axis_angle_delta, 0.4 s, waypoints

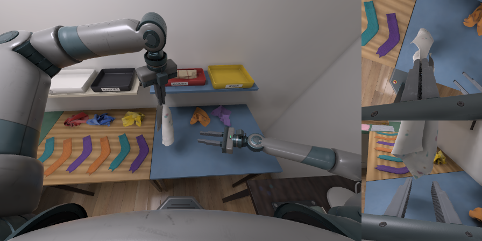R 473 -115 223, 32 89 -34, 94 -34 -1, 40. L 524 83 442, 7 5 -100, 52 -85 0, 3. Base. Head 0 52. Camera 131 -2 807, 62 0 -79, 0 -100 0

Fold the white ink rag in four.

right position: 0.0 0.2 0.0; rotation: -0.96 -0.26 -0.05 0.5
left position: 0.0 0.2 0.0; rotation: -0.44 -0.89 -0.13 0.2; gripper: 0.6
base: -0.1 -0.4 -0.8
head: 0.0 -0.1
